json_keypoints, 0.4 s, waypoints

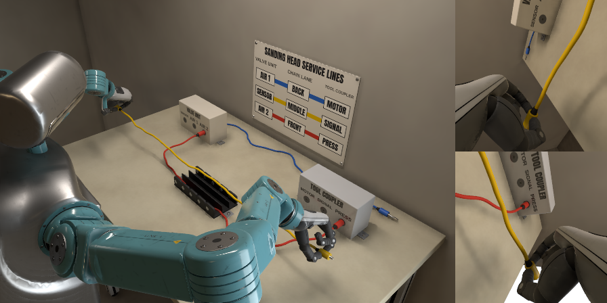R 542 -454 93, 2 -57 -82, 100 3 0, 4, tips 18 33 106, 18 59 108, 6 45 63. L 520 488 91, -1 56 -83, -100 -3 0, 4, tips 19 -33 106, 18 -59 108, 6 -45 63. Base. Camera 0 -771 774, 53 64 -56, 77 -64 0
{"right": {"points": [540.0, -386.0, 191.8, 530.2, -454.5, 93.0, 553.7, -453.8, 93.0], "thumb": [18.1, 33.3, 105.9], "index": [18.3, 59.0, 108.0], "middle": [6.4, 44.6, 62.7]}, "left": {"points": [521.0, 420.8, 190.8, 507.8, 487.5, 91.2, 531.4, 488.2, 91.3], "thumb": [18.7, -33.1, 106.2], "index": [18.3, -58.6, 107.6], "middle": [6.5, -44.7, 63.0]}, "base": [0.0, 0.0, 0.000]}

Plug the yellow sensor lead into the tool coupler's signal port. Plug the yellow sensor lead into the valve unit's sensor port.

{"right": {"points": [539.8, -389.0, 190.9, 531.7, -457.1, 92.0, 551.7, -456.6, 92.0], "thumb": [18.0, 40.8, 103.0], "index": [20.9, 47.5, 101.5], "middle": [6.4, 44.4, 63.3]}, "left": {"points": [520.8, 419.0, 191.8, 509.4, 485.9, 92.4, 529.4, 486.5, 92.5], "thumb": [17.7, -36.1, 105.2], "index": [19.3, -53.6, 104.6], "middle": [6.5, -44.3, 63.6]}, "base": [0.9, 8.5, 0.001]}
